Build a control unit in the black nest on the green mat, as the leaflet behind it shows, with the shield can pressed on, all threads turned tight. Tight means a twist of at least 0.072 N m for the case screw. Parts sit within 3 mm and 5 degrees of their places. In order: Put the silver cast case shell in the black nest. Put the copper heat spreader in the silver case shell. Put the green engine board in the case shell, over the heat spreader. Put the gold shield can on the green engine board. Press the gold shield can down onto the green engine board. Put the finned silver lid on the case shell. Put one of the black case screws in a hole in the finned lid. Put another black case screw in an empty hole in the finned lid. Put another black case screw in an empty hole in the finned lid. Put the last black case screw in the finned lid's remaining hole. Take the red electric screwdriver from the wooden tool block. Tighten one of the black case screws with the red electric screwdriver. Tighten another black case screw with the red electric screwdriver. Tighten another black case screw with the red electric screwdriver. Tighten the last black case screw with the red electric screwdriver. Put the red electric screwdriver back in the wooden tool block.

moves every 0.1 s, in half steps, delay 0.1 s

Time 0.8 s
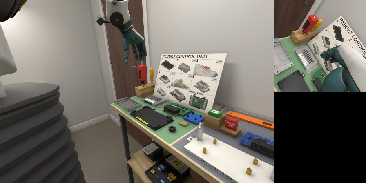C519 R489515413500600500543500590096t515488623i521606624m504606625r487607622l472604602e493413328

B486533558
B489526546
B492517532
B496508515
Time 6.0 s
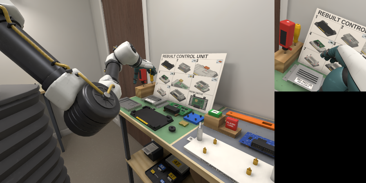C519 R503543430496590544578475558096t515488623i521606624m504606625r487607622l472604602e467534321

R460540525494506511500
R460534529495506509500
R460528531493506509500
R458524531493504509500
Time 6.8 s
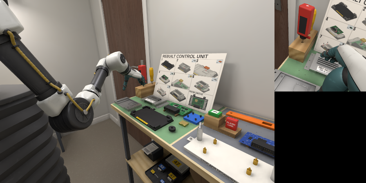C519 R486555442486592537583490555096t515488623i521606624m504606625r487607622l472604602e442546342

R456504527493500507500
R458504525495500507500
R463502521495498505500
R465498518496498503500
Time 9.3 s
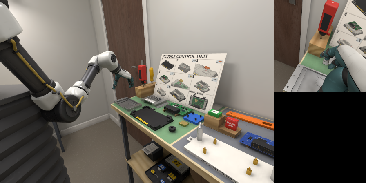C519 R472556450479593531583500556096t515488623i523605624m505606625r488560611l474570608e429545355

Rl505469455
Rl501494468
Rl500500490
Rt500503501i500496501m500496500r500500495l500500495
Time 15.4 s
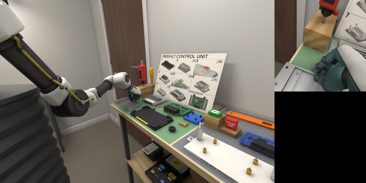C519 R485585458479593531583500556000t516541624i524552626m506553624r490540560l479540555e436543358

Rr500501497l500501498
hold
hold
R498486498r499501498l500501498
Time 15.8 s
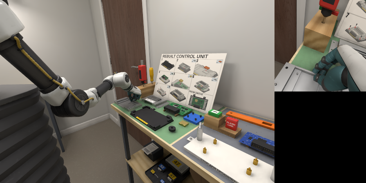C519 R485585458479593531583500556000t516541624i525552626m506553624r491541558l479541553e436543358

R501468494
R510442485t507545468m498478486
R521428466t508546468i492473485r500501499
R540438439498500502500t509548464i492473484m498477484
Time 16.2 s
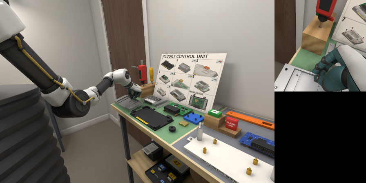C519 R487577455479593531583500555000t514540624i524550625m506554625r490542556l478541551e439543355

R558460415t510549464i492474485r500501500
R567482402497500504500
R568492398
R568494400497500504500
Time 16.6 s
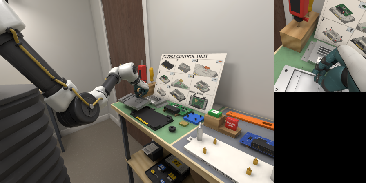C519 R497572440478593530583502555000t514540624i524550625m506553625r490543556l478541551e450543343

R568496400
R563494407496498501500
R558496415496498501500
R545500433
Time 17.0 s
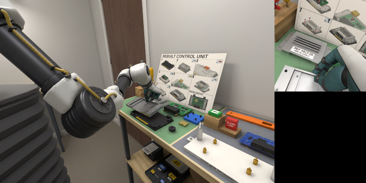C519 R512572418476593528583504556000t514540624i524550625m506553625r490543556l478541551e471531316

R531508452498500502500
R520514468
R515516478
R508510489
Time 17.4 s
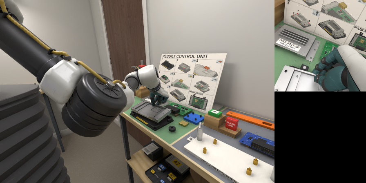C519 R517575411475593528583505556000t514540624i524550625m506553625r490543556l478541551e476524309

hold
hold
hold
Rt511549464m498477485
hold
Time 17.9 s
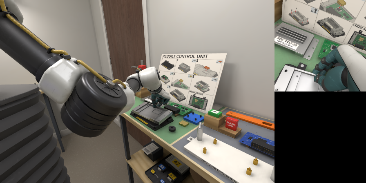C519 R518576410475593527583505556000t514540624i524550625m506553625r490543556l478541551e476524309

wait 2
R498494502498506502500
R497492504496512501500
R496490503496516501500
R496490503496514501500
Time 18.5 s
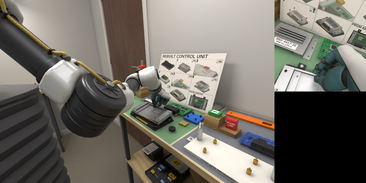C519 R518576410476593527585506553000t514540624i524550625m506553625r490543556l478541551e475525310

hold
Rt512549463i492474484
hold
hold
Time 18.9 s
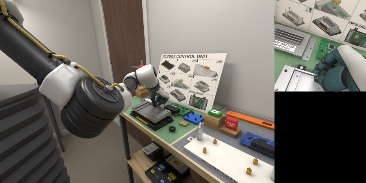C519 R518575411477593527588508547000t514540624i524550625m506553625r490543556l478541551e474527311

R498498500498500500500
R498502500496502497500
R498506500495502495500
R498508500
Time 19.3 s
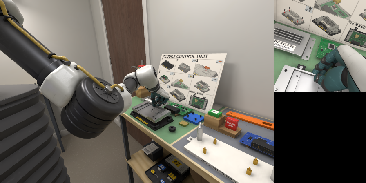C519 R518576411478594526588507547000t515540624i524550625m506553625r490543556l478541551e472528312

R498506500
R498504502
R496500503
R496498503
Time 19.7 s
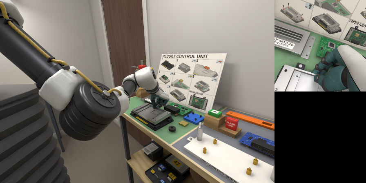C519 R518578411479595525588507546000t515540624i524550625m506553625r490543556l478541551e471530313

R496498501502500502500
R498500500504500503500
R498500498504500503500
R498498498504500503500
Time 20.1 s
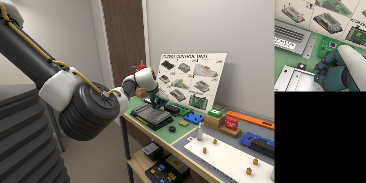C519 R517579411478594527588507547000t514540624i524550625m506553625r490543556l478541551e471530312

R496496497
R496496497
R495498495
R494500497
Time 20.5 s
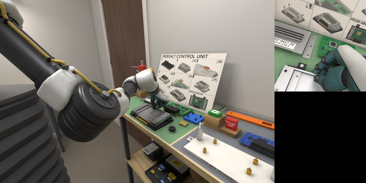C519 R517579411478593529588507547000t515540624i524550625m506553625r490543556l478541551e471529311

R496504497
R496508499
R496508499
R496508499
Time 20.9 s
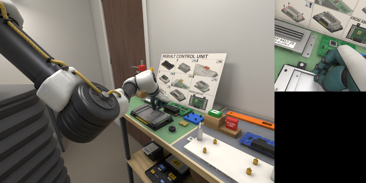C519 R517581411478593528588507547000t515540624i524551625m506554625r490543556l478541551e470530312

R496508499
R496506499
hold
hold
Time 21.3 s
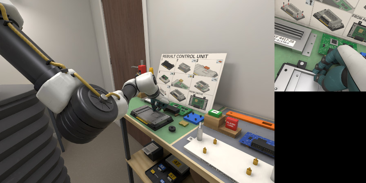C519 R517582411478593528588507547000t515541624i524551626m506554625r490543556l478541551e470531312

hold
Rt508535480i494481490m498483490
R496496499t502509497i499495498m500496498
Rt500499500i500502500m500501500
Rt500497500i500503500m500503500
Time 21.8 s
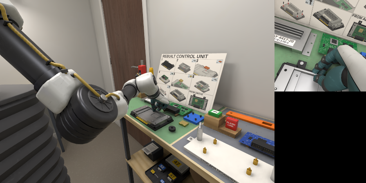C519 R517583411478593528588507547000t515539624i525553626m507555625r490543556l478541551e470531312

Rt500494499i499506499m500506499r500500501l500500501
R498494500t500490499i500510499m499510499r500498504l500499503
R498486500t500493500i499508499m499507500r500499503
R498476500t500497501i499504501m499501501r500498506l501498505
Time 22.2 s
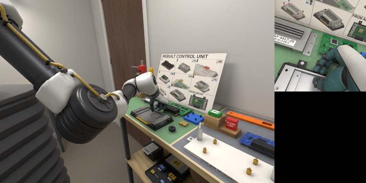C519 R517582411478593528588507547016t515532623i524561625m507563624r490541558l478541553e470531312

R498466500t500501501r500499505l500500503
R498460500m500498500r500500504l500500503
R498462500i500499500r500500502
R498468502r500500502l500500502
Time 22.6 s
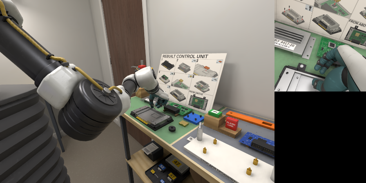C519 R517575410478593528588507547016t515531624i523563626m506562625r490541564l478540557e474527310

hold
Rl501500501
Rr500500501
Rl501499501
hold
R498496500t500499500i500502500m500499500
Rt500490502i500513502m499494496
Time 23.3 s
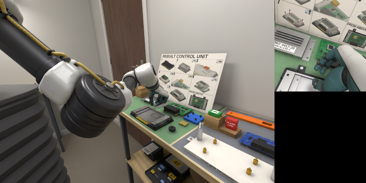C519 R517573411478593528588507547016t515531624i523562626m506562625r490540566l479539559e475525310

Rt499475502i497528502m499482476
Rt500464500i496536499m500481459
Rt500467497i493529496m501491461
Ri494515496m501498478
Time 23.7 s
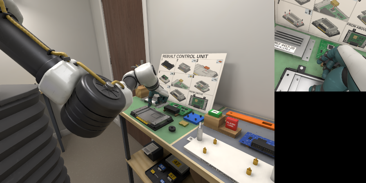C519 R517573410477593528588507547044t514508627i521590628m505544600r490540566l479539559e475525309

Rm500500492
Rm500500495
Rm500501496
Ri500501500
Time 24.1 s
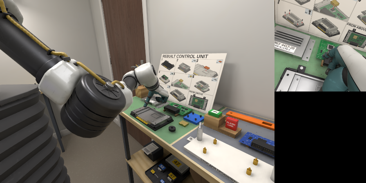C519 R517573410478593528588507547071t515488623i515605624m506543576r490540566l479539559e475525309

R498496500500496498500t501515501i500488501
R500494500500492498500t501516500
R502492498501482496500t500514498i500488500
R504492497499474494500t500510492i500488488
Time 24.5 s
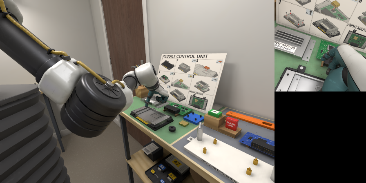C519 R517573410477593528586506550051t516502624i515593625m506543574r490540566l479539559e476523309

R505490495499466492500t500511485i500487484
R505488493501462490500t501516494i500487498m500500499r500500499l500500499
R505488493501460490500t499499498i500500497m500500501r500499500l500500501
R505488493501462492500t500501495i501498494m500500501r499500500l500500501
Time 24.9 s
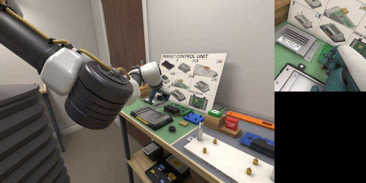C519 R518571409477595522573502569028t516518614i515578617m506543574r490540566l479539559e482516306

R505486495501462492500t500496495i501502492r500500501
R505486495499460490500t500499496i500501497
R503488492499460490500t500499499
R503488492499460490500t500500499l500500499
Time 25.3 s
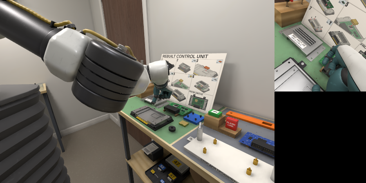C519 R520570407478596516552498586032t516514609i516579609m506543575r490540567l479539560e487508306

R503490492501460492500r500500499
R505488495501462492500
R505488495499462492500
R503486494499460490500
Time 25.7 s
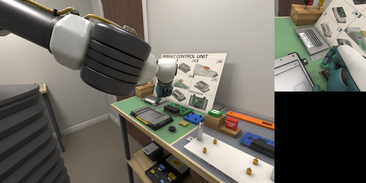C519 R521568406480597511527495596032t516515608i516579609m506543575r490540566l478539559e490504308

R503488492499460490500
R503488492501460490500
R503488492501460490500
R503488492501460492500
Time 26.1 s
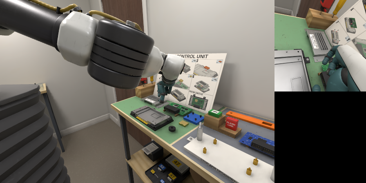C519 R522567404484598506503494600032t516515608i516579609m506543575r490540566l478539559e491503310

R503488492499460492500
R501488492499460492500
R501488492499460490500
R503488492501460490500
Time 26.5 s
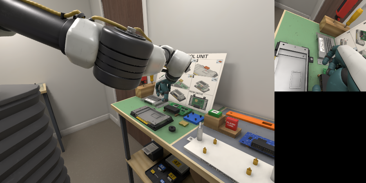C519 R524565402489599502472495596032t516515608i516579609m506543575r490540566l478539559e491505316

R503488492501460490500
R503488492499462490500
R503488492499462490500
R503488492499464492500
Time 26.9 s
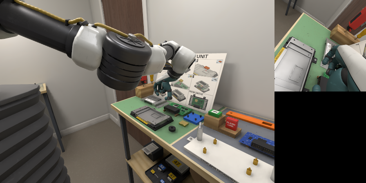C519 R525563401495600501450497587032t516515608i516579609m506543575r490540566l478539559e490507321

R501488492499470494500
R499492494501478496500
R499494496501486496500
R498496498
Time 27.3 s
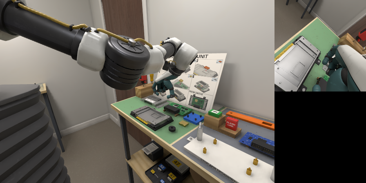C519 R526562400499600500432499574032t516515608i516579609m506543575r490540566l478539559e490508327

hold
hold
B501498499
B502492498
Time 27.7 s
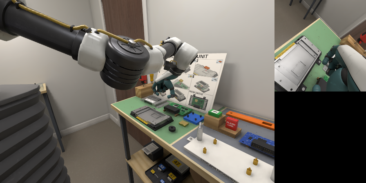C519 R526562399500600500431500573032t516515608i516579609m506543575r490540566l478539559e490508327

B504482495
B506472493
B508464491
B510458489
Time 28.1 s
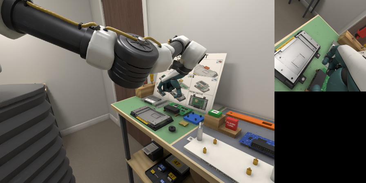C519 R538562396500600500433500574032t516515608i516579609m506543575r490540566l478539559e500508325

B511452487
B511449486
B511449487
B512449487
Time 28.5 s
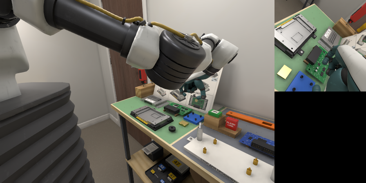C519 R562562388500600500436500577032t516515608i516579609m506543575r490540566l478539559e522508318

B511451487
B510455487
B509460489
B507468492
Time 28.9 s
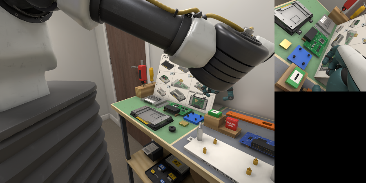C519 R584562380500600500439500579032t516515608i516579609m506543575r490540566l478539559e541508311

B505477494
B503486496
hold
hold
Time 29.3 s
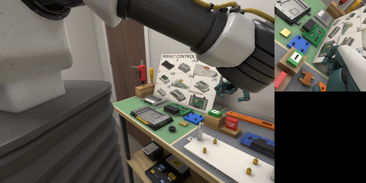C519 R592562377500600500439500580032t516515608i516579609m506543575r490540566l478539559e547508309

hold
hold
hold
hold
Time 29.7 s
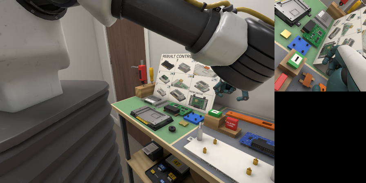C519 R590561377500600500439500580032t516515608i516579609m506543575r490540566l478539559e547508309

hold
hold
hold
hold
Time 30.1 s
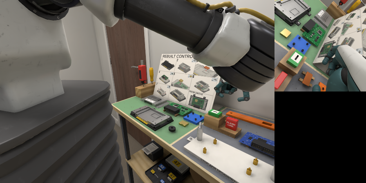C519 R591562377500600500439500580032t516515608i516579609m506543575r490540566l478539559e547508309

hold
R499510508
R500526518
R499542526500498500500
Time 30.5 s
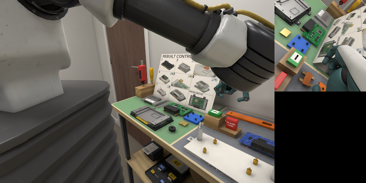C519 R591563378500600500439500580032t516515608i516579609m506543575r490540566l478539559e547509310

R501550526
R498552518
R497550508
R498542500
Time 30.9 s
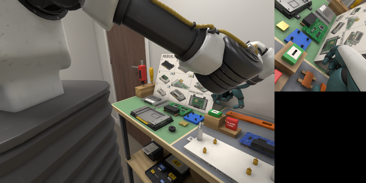C519 R592574382500600500439500579032t516515608i516579609m506543575r490540566l478539559e544514321

R498534500
R496520499
hold
hold
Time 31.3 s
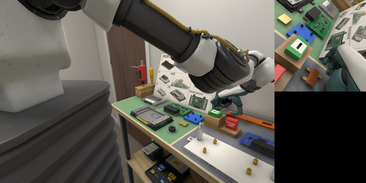C519 R592580382500600500439500579032t516515608i516579609m506543575r490540566l478539559e542516326

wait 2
R496494497
hold
R496494497
R496494497
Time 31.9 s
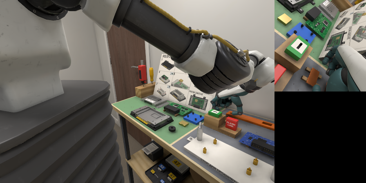C519 R592580382500600500439500579032t516515608i516579609m506543575r490540566l478539559e542516325

hold
hold
R498506498
R500518498
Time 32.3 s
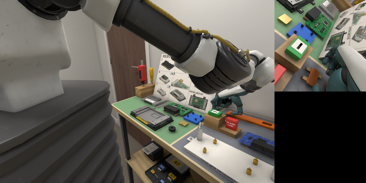C519 R592580382500600500439500579032t516515608i516579609m506543575r490540566l478539559e542516326

R498524500
R496522501
R496518499
R496516499
